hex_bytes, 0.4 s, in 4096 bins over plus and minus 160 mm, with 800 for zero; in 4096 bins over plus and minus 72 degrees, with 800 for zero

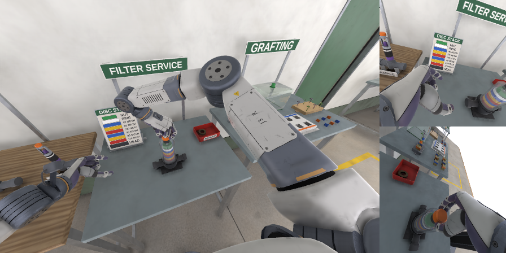R -112 414 416, 0 100 0, 100 0 2, 31, tips 15 23 124, 24 70 125, 6 68 125, -10 43 56, -22 42 51. L -338 456 288, 59 64 49, 63 1 -77, 49, tips 15 -3 124, 15 -90 126, 6 -43 74, -10 -40 66, -21 -39 60. Base. Camera 649, 0 65 76, 100 0 0

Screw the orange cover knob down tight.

8068017FC8067FC45783A7FF7AF80280285E8017FE8778028077F08497FF7F48338008008008008008007EC800800800800800800800800800800800800800800800800800800
